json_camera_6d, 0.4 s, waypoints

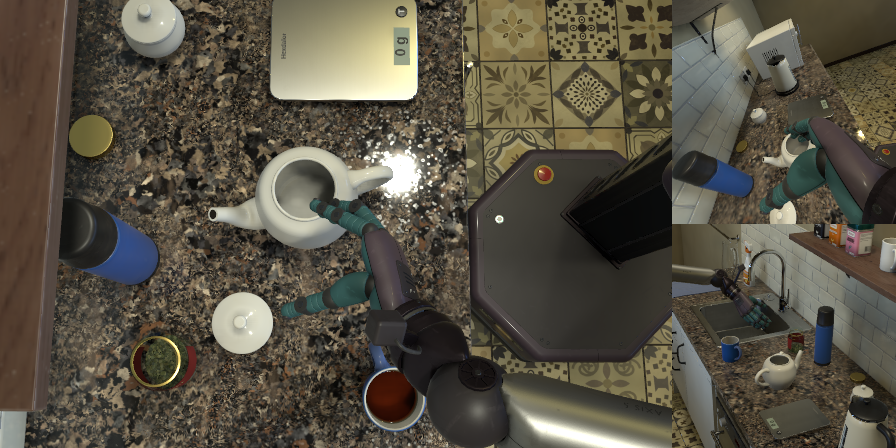R -30 36 754, -81 -2 59, 27 -91 33, 96, tips 15 -12 123, 21 106 124, 4 106 125, -13 107 122, -28 104 102. Camera 1022, -1 -18 -98
{"arm": {"position": [-0.030, 0.036, 0.754], "rotation": [-0.525, -0.421, -0.740, 0.266, -0.907, 0.327], "gripper": 0.096, "thumb": [0.015, -0.012, 0.123], "index": [0.021, 0.106, 0.124], "middle": [0.004, 0.106, 0.125], "ring": [-0.013, 0.107, 0.122], "little": [-0.028, 0.104, 0.102]}}

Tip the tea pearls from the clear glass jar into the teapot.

{"arm": {"position": [-0.100, 0.098, 0.834], "rotation": [-0.573, -0.071, -0.816, -0.245, -0.936, 0.253], "gripper": 0.096, "thumb": [0.015, -0.012, 0.123], "index": [0.021, 0.106, 0.124], "middle": [0.004, 0.106, 0.125], "ring": [-0.013, 0.107, 0.122], "little": [-0.028, 0.104, 0.102]}}
